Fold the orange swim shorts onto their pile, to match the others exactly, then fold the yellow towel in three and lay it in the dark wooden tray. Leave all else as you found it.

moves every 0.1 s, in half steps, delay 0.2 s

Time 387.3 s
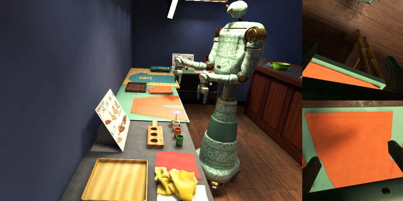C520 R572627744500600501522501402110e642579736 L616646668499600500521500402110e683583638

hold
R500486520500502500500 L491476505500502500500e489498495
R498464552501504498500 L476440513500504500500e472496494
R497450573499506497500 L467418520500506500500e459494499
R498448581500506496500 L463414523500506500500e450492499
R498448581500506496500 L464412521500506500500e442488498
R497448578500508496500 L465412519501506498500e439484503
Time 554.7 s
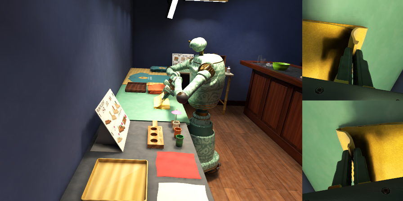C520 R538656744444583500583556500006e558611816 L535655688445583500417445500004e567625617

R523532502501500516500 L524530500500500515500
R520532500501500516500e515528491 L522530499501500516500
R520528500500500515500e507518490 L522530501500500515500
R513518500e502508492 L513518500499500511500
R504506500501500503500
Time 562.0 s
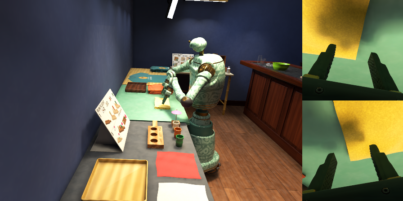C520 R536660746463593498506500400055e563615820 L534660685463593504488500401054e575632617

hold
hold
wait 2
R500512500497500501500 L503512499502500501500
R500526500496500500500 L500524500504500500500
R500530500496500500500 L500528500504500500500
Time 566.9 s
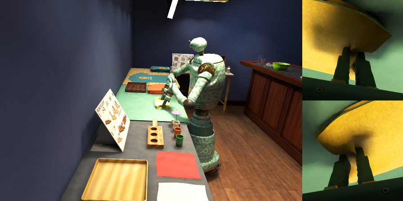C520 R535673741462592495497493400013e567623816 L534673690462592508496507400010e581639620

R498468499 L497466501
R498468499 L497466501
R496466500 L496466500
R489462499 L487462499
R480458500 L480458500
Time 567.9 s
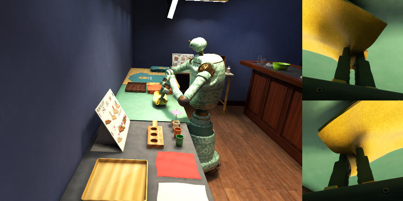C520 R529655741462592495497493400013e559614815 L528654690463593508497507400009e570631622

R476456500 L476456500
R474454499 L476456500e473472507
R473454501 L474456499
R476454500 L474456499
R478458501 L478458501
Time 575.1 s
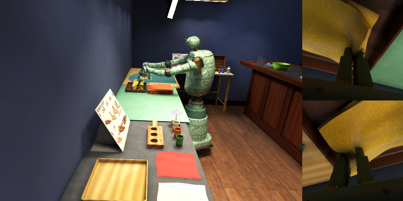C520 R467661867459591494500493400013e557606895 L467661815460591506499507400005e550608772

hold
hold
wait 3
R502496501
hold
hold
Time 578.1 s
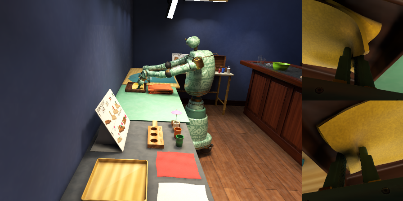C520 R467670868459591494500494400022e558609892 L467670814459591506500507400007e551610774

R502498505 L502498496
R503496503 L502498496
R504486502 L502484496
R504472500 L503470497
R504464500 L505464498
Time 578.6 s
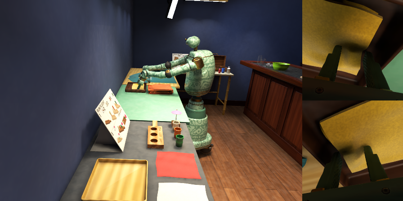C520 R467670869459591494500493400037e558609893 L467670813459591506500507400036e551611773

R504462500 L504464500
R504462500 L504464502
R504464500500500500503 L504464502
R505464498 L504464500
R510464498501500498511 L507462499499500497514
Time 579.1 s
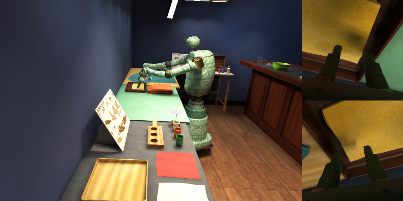C520 R468661869459591494500494400037e558607897 L467661812459591506500507400036e551611769

R526456501501500494500 L526454496499500493500e494494480
R548448502501500487512 L547446493499500488512
R558444502503500484500e506478536 L557444491496502485500
R558444502503500484512 L557444491497502483512
R558446502502500481500 L556444493497500483500
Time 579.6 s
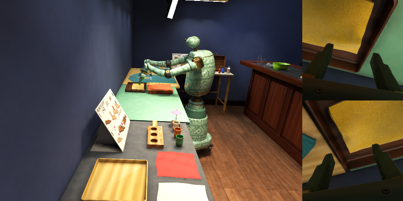C520 R473650870463593495500495400063e559605903 L473649812463593506500506400062e550610764

R558446502502500481511 L557446491497500483512
R558444502501500483500 L557444491497500483500
R558442502501500483512 L557442491495500482512
R558444502502500481500 L556442493495500482500e479446469
R558444502504500482512 L556444493497502483512e476424452
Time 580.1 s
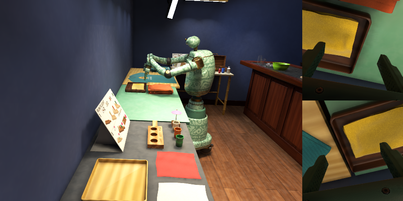C520 R489635871476597497500497400086e560598911 L488634809476597503500504400086e549609760

R558442502504498482500 L560444490498500481500e479412449
R556446503501500483500 L557446491498500481500e487418461
R536468503501500487500 L536466494
R513488501
hold
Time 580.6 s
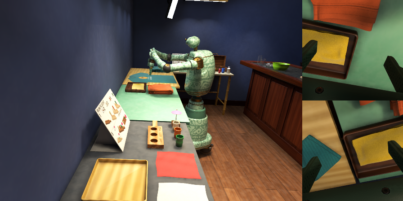C520 R502621872489599500500500400110e561586918 L502621807489599500500500400110e544591750

R501500498 L501500498499500497500
hold
hold
L502498501 B499500500
B493500500
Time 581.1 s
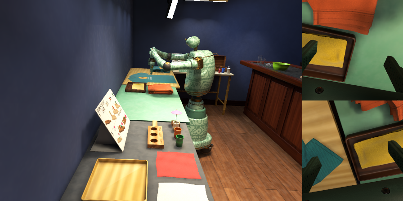C520 R505618872493600501500501400110e561584918 L505618807493600500500499400110e544588749

B482500500
B469500500
B457500499
B449500499
B442500499
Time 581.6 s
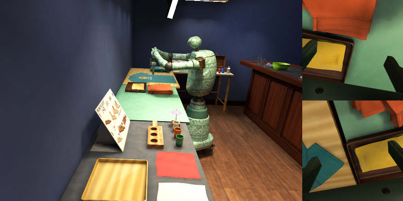C520 R512619872493600501500501400110e569584917 L512618806494600499500499400110e552588749

B438500499
B438500499
B440500500
B446500500
B455500499
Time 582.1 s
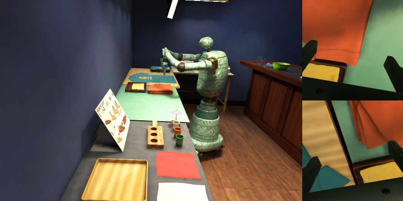C520 R541618870493600501500501400110e600584915 L540618805493600500499500400110e582588747

B465500499
B477500500
B490500500
hold
hold
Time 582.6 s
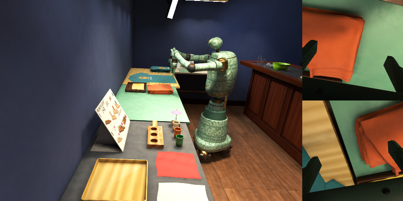C520 R566618869493600501500501400110e622584914 L565618804493600500499500400110e604588746

hold
hold
hold
hold
hold
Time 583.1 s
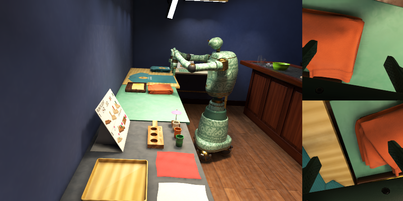C520 R567618869493600501500501400110e623584914 L566618804493600500499500400110e605588746

hold
hold
hold
hold
hold
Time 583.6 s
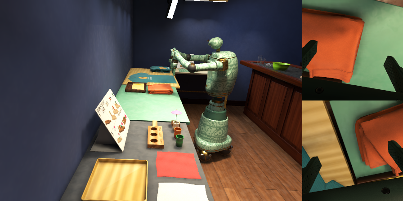C520 R567618869493600501500501400110e623584914 L566618804493600500499500400110e605588746

hold
hold
hold
hold
hold
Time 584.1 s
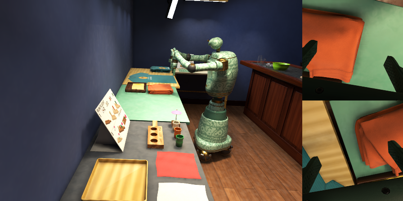C520 R566618869493600501500501400110e623584914 L566618804493600500499500400110e605588746

hold
hold
hold
hold
hold
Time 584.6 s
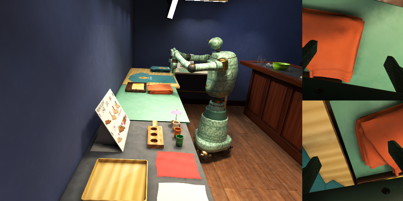C520 R566618869493600501500501400110e623584914 L566618804493600500499500400110e605588746

done
